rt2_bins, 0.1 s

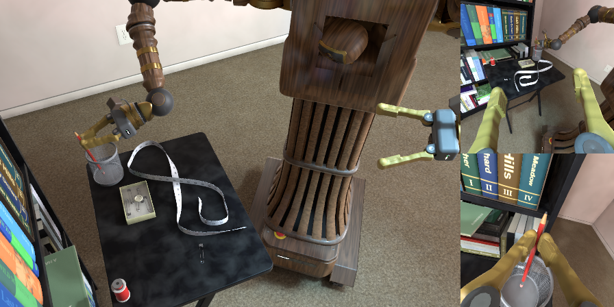R 477 -578 358, 67 -70 -26, -72 -69 0, 4. L 420 93 521, 8 -97 -23, -91 -16 39, 100. Camera 1014 -31 1020, -66 -21 -72, -30 95 1

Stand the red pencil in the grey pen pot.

0 128 128 128 128 128 128 158 128 128 128 128 128 128 0
